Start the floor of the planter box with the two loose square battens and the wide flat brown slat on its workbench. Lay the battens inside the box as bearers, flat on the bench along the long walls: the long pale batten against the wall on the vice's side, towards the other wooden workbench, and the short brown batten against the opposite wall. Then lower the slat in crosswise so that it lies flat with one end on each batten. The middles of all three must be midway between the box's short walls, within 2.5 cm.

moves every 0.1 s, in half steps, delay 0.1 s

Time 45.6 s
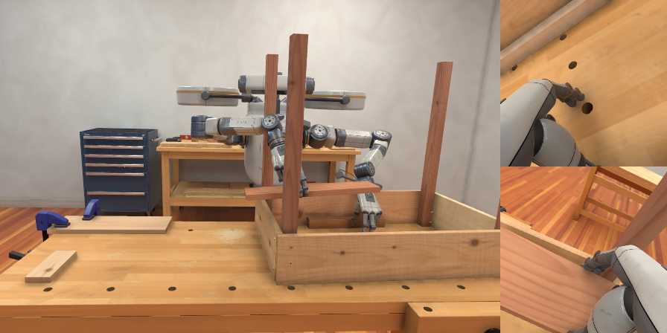C512 R539563488531595495507493401082t515499624i524597626m507597625r490543556l478542551e460526543 L603613533485599505487493599096t515508624i524394624m506394625r490460566l479461559e642541609

L503496482
L502498492t499500500
Lt500499500
hold
Lt500499500
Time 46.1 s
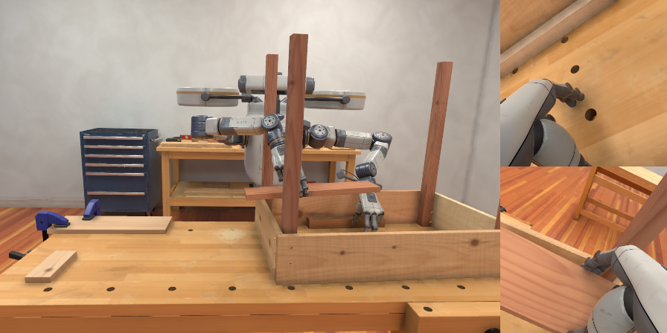C512 R539563488531595495507493401082t515499624i524597626m507597625r490543556l478542551e460526543 L603612531485599506487493599096t515514622i524394624m506394625r490460566l479461559e642543608

hold
hold
hold
hold
hold
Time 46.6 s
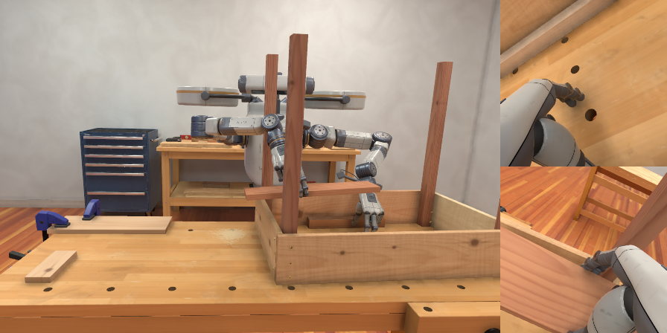C512 R539563488531595495507493401082t515499624i524597626m507597625r490543556l478542551e460526543 L603612531485599505487493599096t515513622i524394624m506394625r490460566l479461559e642543608

hold
hold
hold
hold
hold
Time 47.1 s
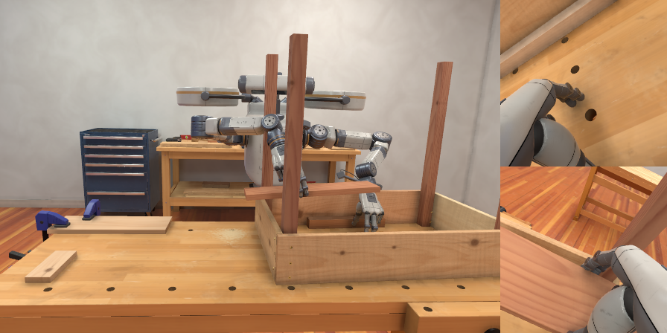C512 R539563488531595495507493401082t515499624i524597626m507597625r490543556l478542551e460526543 L603612531485599505487493599096t515513622i524394624m506394625r490460566l479461559e642543608

hold
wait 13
L503464482
L507426464
L508408461499500504500
L507408462496500507500
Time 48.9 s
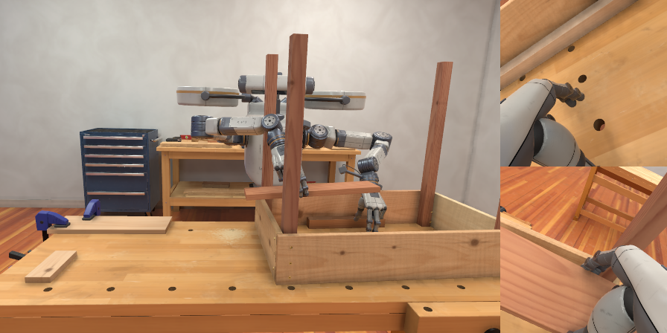C512 R539563488531595495507493401082t515499624i524597626m507597625r490543556l478542551e460526543 L604605527485599505487493599096t515513622i524394624m506394625r490460566l479461559e642543606

L509404463495502509500
L509402463495502511500
L509404465495502511500e499492475
L509404465495500511500
R500498500502500501500 L509402463492500512500
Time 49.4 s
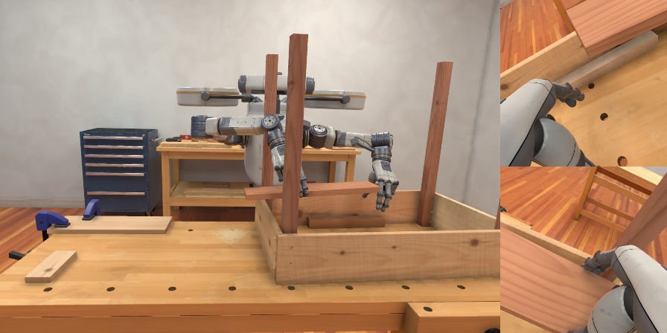C512 R539563488531595495507493401082t515499624i524597626m507597625r490543556l478542551e460526543 L606579517476597501489496599096t515513622i524394624m506394625r490460566l479461559e642542602

L503408463494502513500
L486414458494502513500
L463426455493500510500
L437452454493500510500
L418482459495500509500
